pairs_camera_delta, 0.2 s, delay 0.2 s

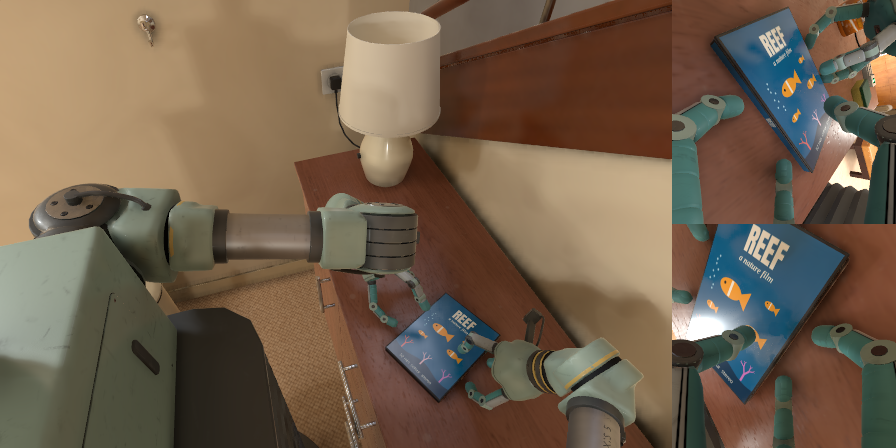R 262 265 687, -30 30 90, 58 81 -8, 58, tips 0 -37 146, 32 18 146, -32 18 146. L 157 172 766, 57 81 -9, 30 -31 -90, 81, tips 0 48 147, 42 -24 147, -42 -24 147. Camera 717, -5 -69 -72

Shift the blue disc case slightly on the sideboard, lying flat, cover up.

R: position x=-4 y=-5 z=+3 rotation rx=+2.7 ry=-1.2 rz=+1.0 grip=+2 thumb thumb_x=+0 thumb_y=+0 thumb_z=+0 index index_x=+1 index_y=+1 index_z=+0 middle middle_x=-1 middle_y=+2 middle_z=+1 | L: position x=+6 y=+5 z=-5 grip=+1 thumb thumb_x=+0 thumb_y=+0 thumb_z=+0 index index_x=+0 index_y=+0 index_z=+0 middle middle_x=-1 middle_y=+0 middle_z=+0
